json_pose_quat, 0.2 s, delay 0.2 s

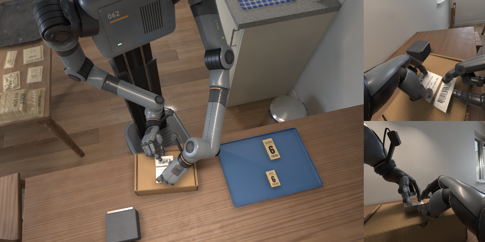R 391 -106 113, 87 -4 -49, 31 -73 61, 5, tips 17 30 124, 25 61 125, 6 44 75, -13 40 66. L 461 -118 100, -31 -15 -94, -46 89 1, 25, tips 17 -18 123, 26 -74 125, 6 -43 75, -13 -40 66. Base. Camera 786 -188 1147, -43 21 -88, 48 87 -3
{"right": {"position": [0.391, -0.106, 0.113], "rotation": [0.202, 0.807, 0.306, 0.464], "gripper": 0.005, "thumb": [0.017, 0.030, 0.124], "index": [0.025, 0.061, 0.125], "middle": [0.006, 0.044, 0.075], "ring": [-0.013, 0.040, 0.066]}, "left": {"position": [0.461, -0.118, 0.100], "rotation": [0.173, 0.232, -0.957, 0.039], "gripper": 0.025, "thumb": [0.017, -0.018, 0.123], "index": [0.026, -0.074, 0.125], "middle": [0.006, -0.043, 0.075], "ring": [-0.013, -0.040, 0.066]}, "base": [0.000, 0.000, 0.000]}

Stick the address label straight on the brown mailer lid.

{"right": {"position": [0.390, -0.104, 0.115], "rotation": [0.200, 0.807, 0.306, 0.464], "gripper": 0.003, "thumb": [0.019, 0.032, 0.123], "index": [0.024, 0.061, 0.125], "middle": [0.006, 0.043, 0.075], "ring": [-0.013, 0.041, 0.066]}, "left": {"position": [0.462, -0.116, 0.095], "rotation": [0.170, 0.231, -0.957, 0.042], "gripper": 0.024, "thumb": [0.013, -0.019, 0.123], "index": [0.026, -0.075, 0.125], "middle": [0.006, -0.044, 0.075]}}
